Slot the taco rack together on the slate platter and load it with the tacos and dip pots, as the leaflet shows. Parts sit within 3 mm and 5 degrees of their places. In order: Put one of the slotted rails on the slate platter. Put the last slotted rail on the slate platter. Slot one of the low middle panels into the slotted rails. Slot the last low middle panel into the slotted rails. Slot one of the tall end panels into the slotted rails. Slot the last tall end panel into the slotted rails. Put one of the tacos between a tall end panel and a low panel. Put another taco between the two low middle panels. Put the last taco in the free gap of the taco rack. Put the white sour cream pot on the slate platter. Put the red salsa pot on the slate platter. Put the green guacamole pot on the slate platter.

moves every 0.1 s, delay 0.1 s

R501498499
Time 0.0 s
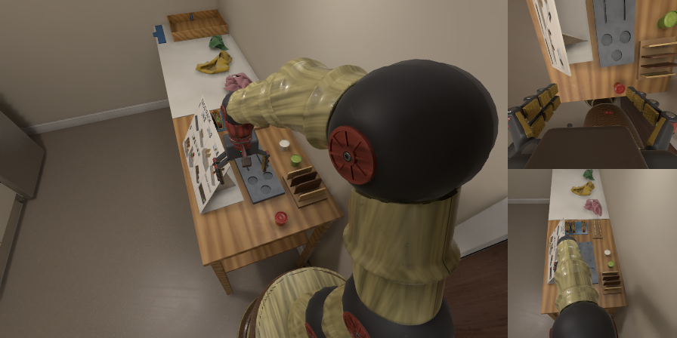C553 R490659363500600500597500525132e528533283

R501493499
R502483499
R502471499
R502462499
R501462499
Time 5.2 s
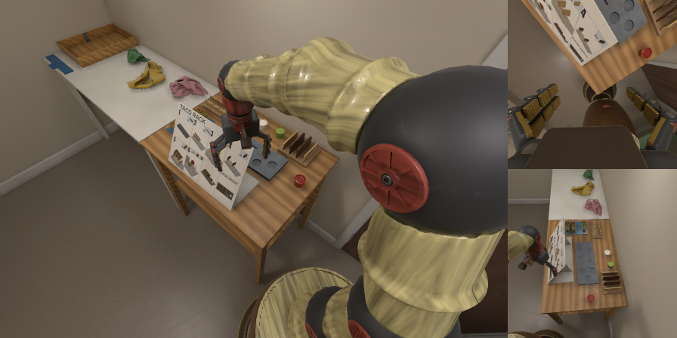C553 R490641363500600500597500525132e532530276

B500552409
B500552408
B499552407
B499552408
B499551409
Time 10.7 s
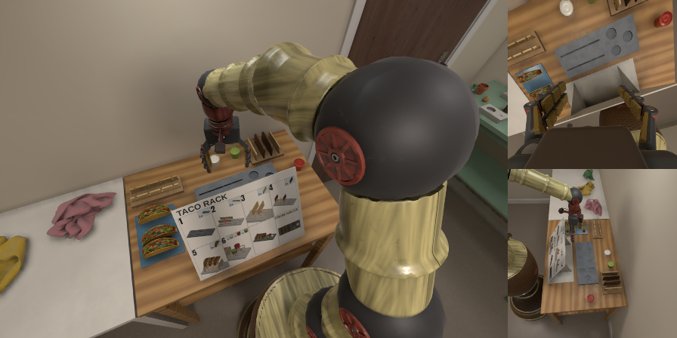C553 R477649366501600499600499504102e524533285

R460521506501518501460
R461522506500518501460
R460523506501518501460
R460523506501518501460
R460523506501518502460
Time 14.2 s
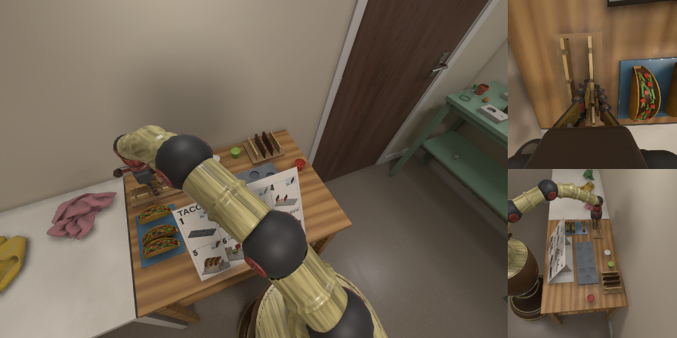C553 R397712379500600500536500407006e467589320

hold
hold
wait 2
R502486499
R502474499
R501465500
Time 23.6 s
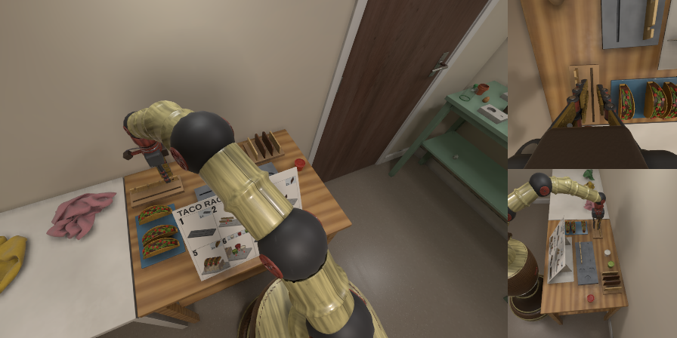C553 R410693386501600500537499407018e477576319

R461516508501501502500
R476517505
R489515502
R499508500
hold
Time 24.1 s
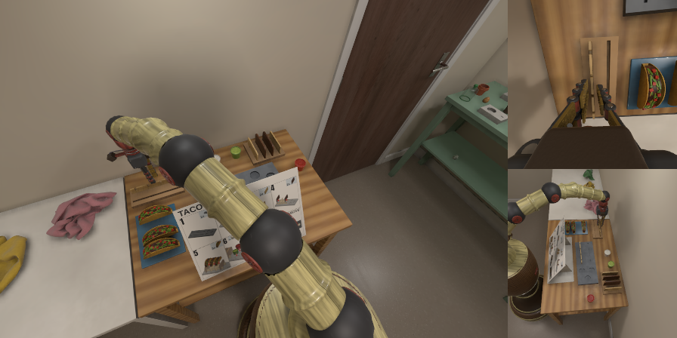C553 R394702389501600500536500407018e467592323

hold
hold
hold
R501509499
R501518499
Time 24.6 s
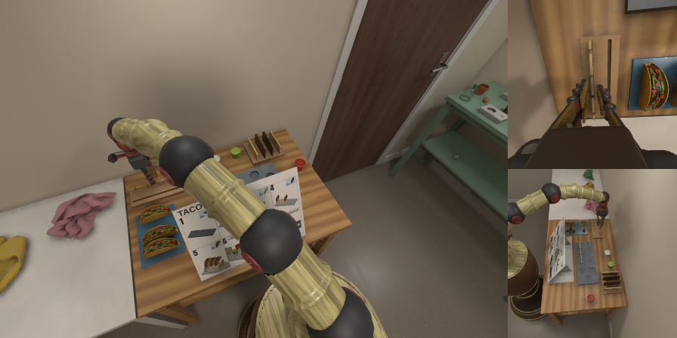C553 R393703390500600500536500407018e466593323

R502522498
R501515499500500500482
R501507499
hold
R501498499
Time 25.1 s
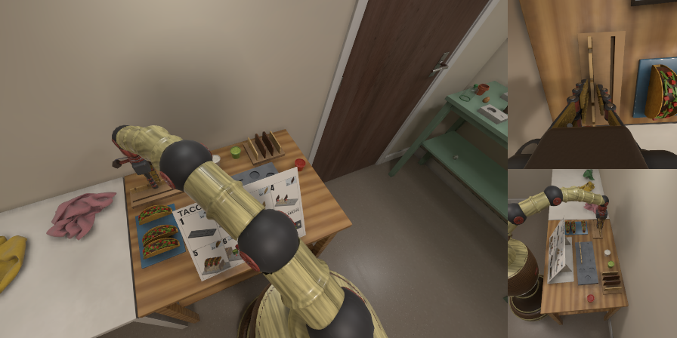C553 R393711389500600500536500407018e465598324

hold
hold
hold
hold
hold
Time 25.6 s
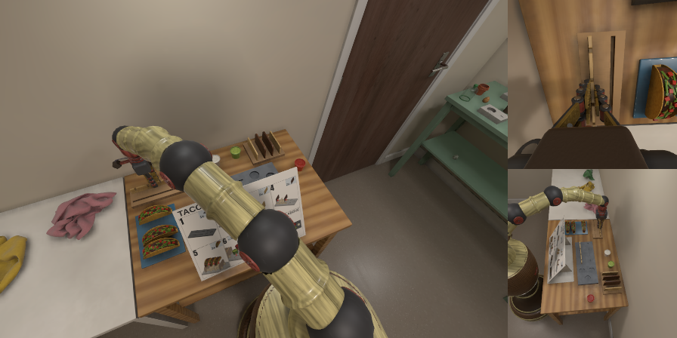C553 R393711389500600500536500407005e465598324

R502487499
R502475499
R501465500
R502467499
R502478499
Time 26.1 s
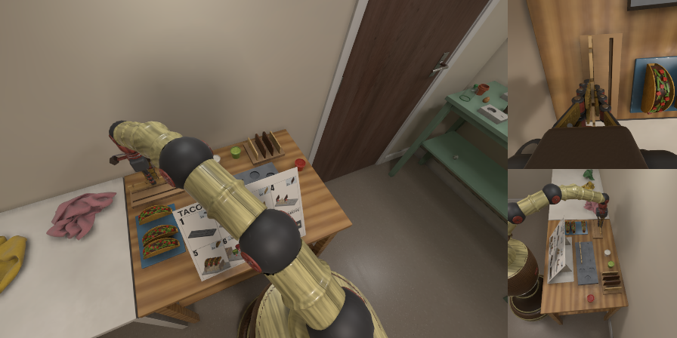C553 R393704389500600500536500407005e466593323

hold
hold
R501498499
hold
hold
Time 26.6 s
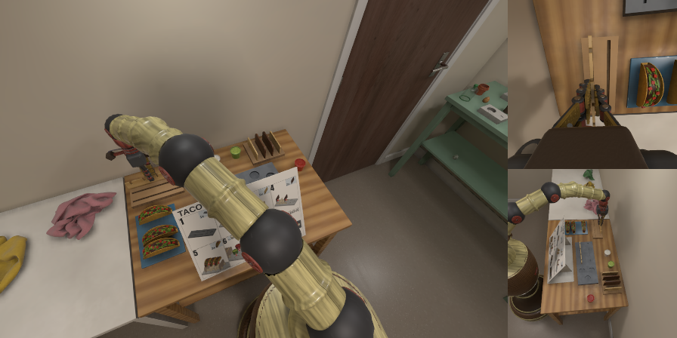C553 R393699390500600500536500407005e467591323

hold
hold
R501497499
hold
R502497498
hold
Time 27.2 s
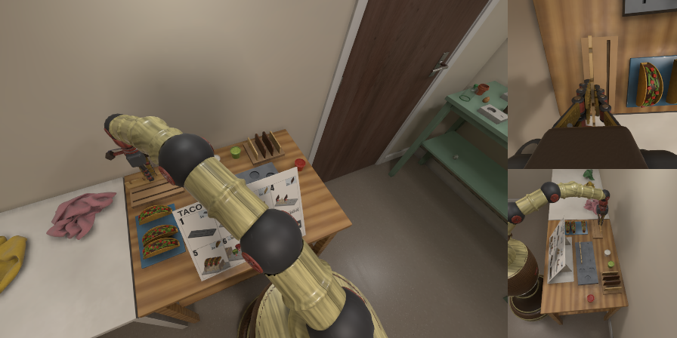C553 R393699389500600500536500407005e467591323

hold
R511497499
R523497499500499499500
R539496499
R549496499499499499500
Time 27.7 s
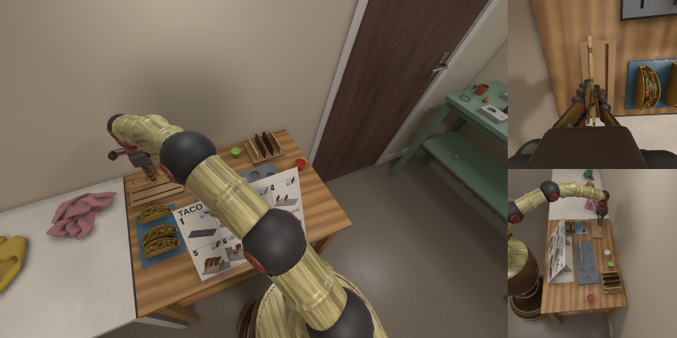C553 R397699389500600500536500407005e469588322

R556497499499500498500
R557498498499499497500
R557499498499499497500
R557500498499499497500
R557501499498500497500
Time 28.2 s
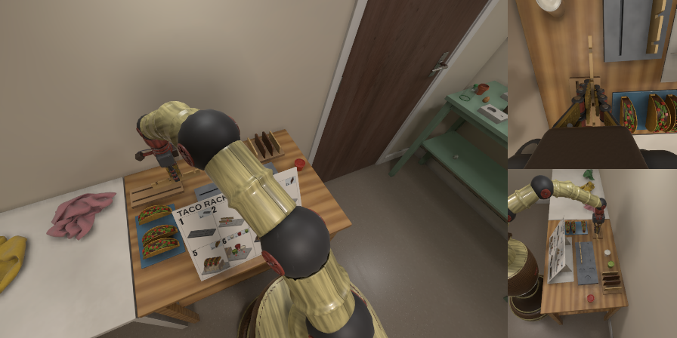C553 R422698388503600499538498407005e482574321

R557501499
R557502499499499498500
R557503498499499497500
R553505498499499497500
R547507499
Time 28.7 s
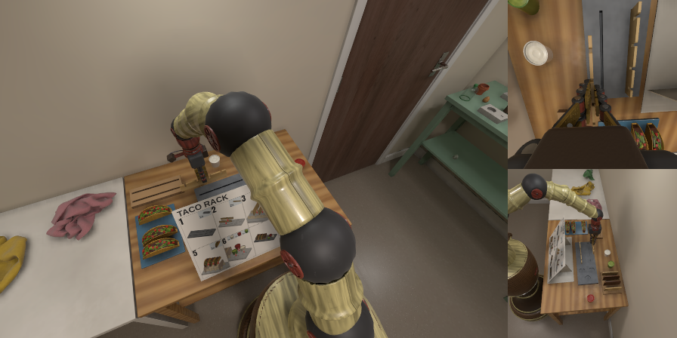C553 R450700388506600497539495408005e494566321

R534509499
R521509499500500499500
R509506498
hold
R501498499
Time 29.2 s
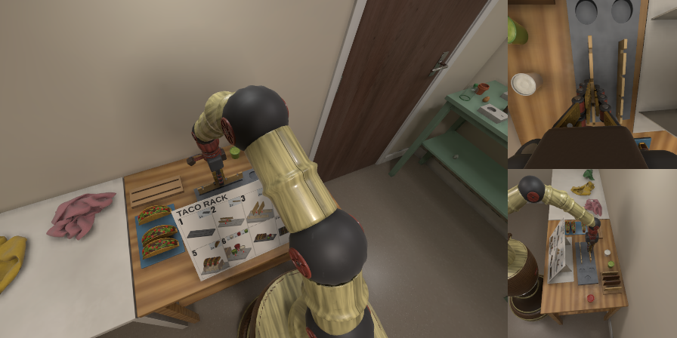C553 R465705387508600496539493408005e500565323

hold
R502497500500500500500
hold
hold
R501501499
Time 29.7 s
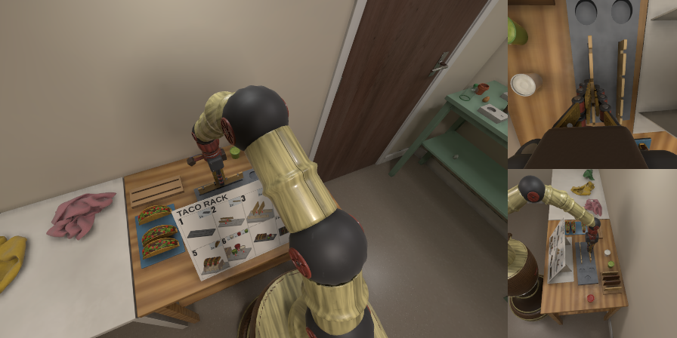C553 R465705388508600496539493408005e500565323

R500503499
R501504499
R501502500
R501500501
hold
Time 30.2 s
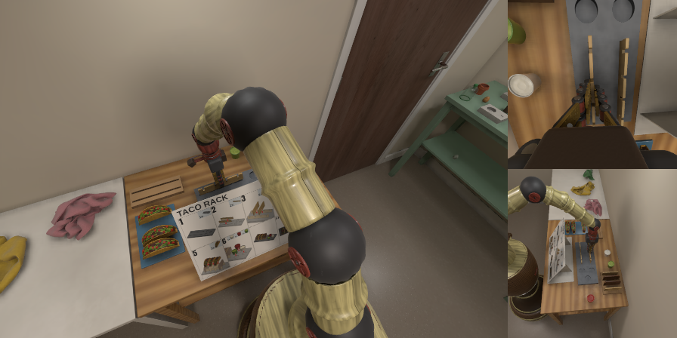C553 R465707387508600496539493408005e500566323

R500498501
R499499501
R499500499501500501500
R499501498503500502500
R499501497504500502500
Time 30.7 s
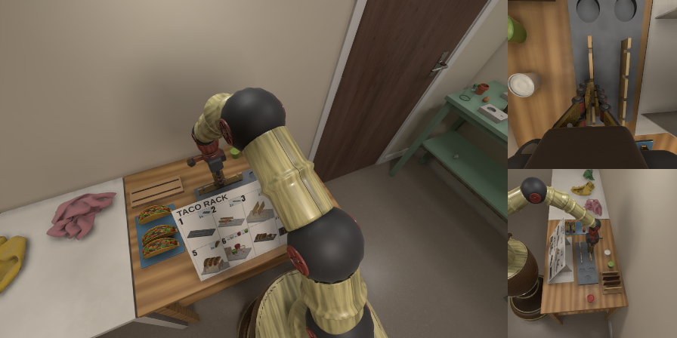C553 R464707388508600496540493408005e499566324

R499501496504500502500
R500502497502500503500
R501503498501500504500
R502505499500500504500
R503504500499500504500
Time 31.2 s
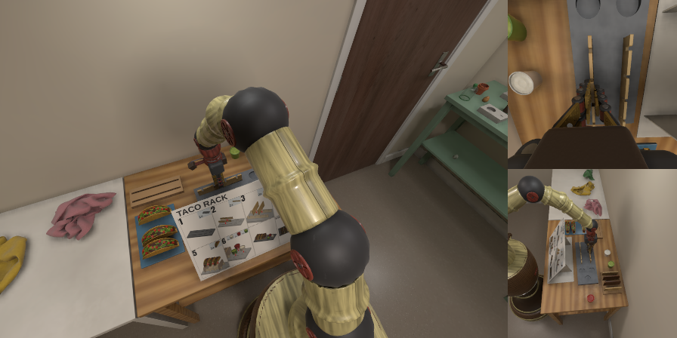C553 R464709387503600501540500408005e500565322

R502503500499500503500
R502500500
hold
hold
R501498499500500500514
R501498499500500500512
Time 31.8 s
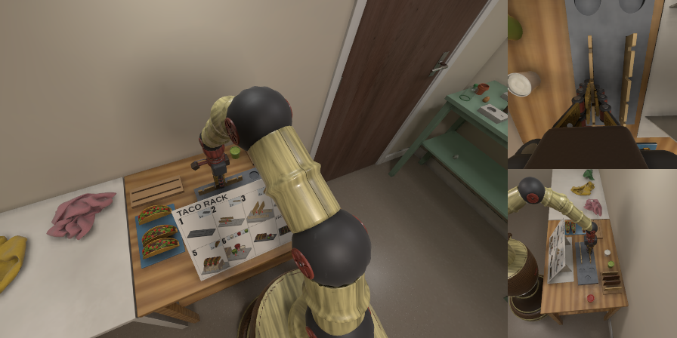C553 R464710387500600500540500408005e502565323

hold
hold
hold
hold
hold
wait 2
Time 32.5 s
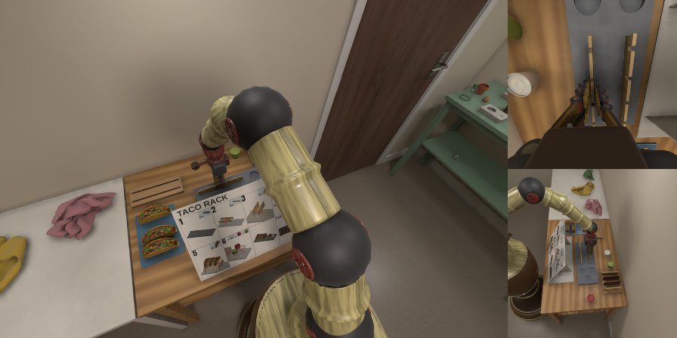C553 R464710387500600500540500408013e502565323

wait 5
R501499500
Re495503508
hold
hold
hold
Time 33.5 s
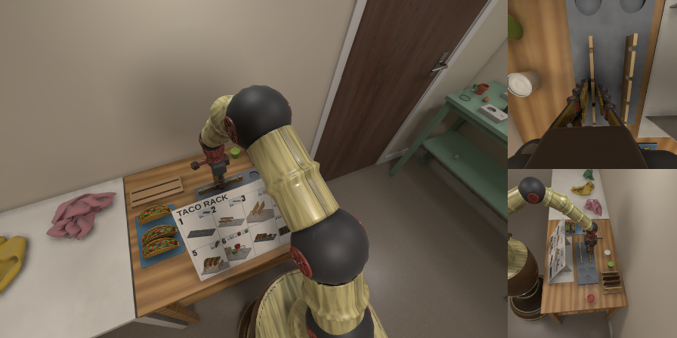C553 R464710388500600500540500408018e501565324

hold
R501487499
R502474501500499500500
R505460507500494500500
R510455512500489500500
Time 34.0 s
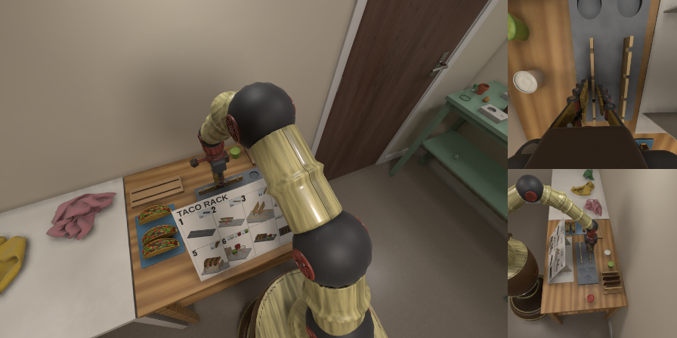C553 R465704388500600500541500409018e503563322

R513461518500484500500
R515471522500482500500
R516482523499480500500
R516486524499480500500
R517489523500479500500
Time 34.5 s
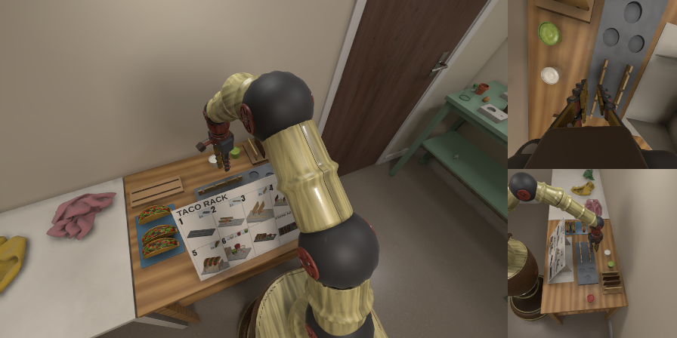C553 R471690398499600500566500425018e508557321

R517491523501479500500
R518493522501480499500
R517494524501480499500
R517496524500480500500
R516498523500480500500
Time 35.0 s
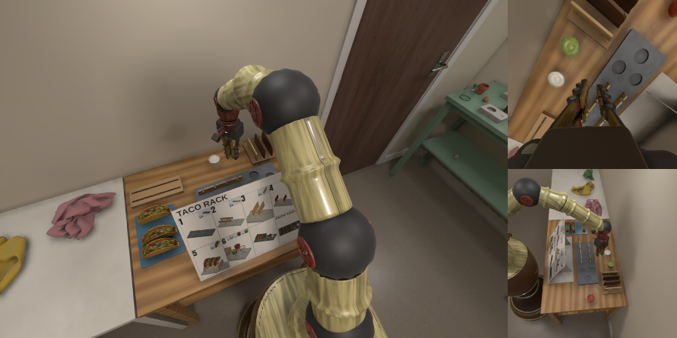C553 R479686410500600500588500453018e512560326

R517498523500480500500
R517498523501479500500
R517499523501479500500
R516501523501480500500
R517502523500480500500
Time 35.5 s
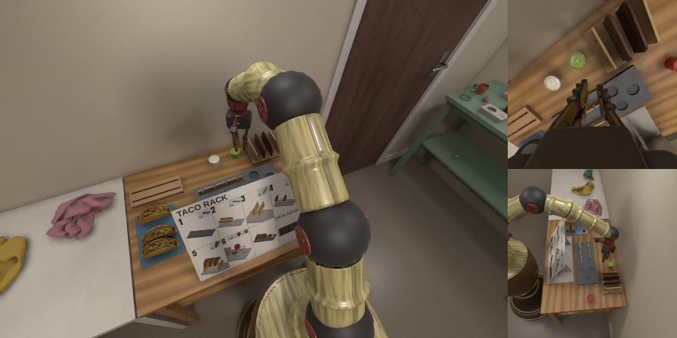C553 R487687421500600500599500487018e515565333

R517503523500480500500
R517504523501480500500
R516505523501480500500
R516506521501480500500
R515508520501482500500
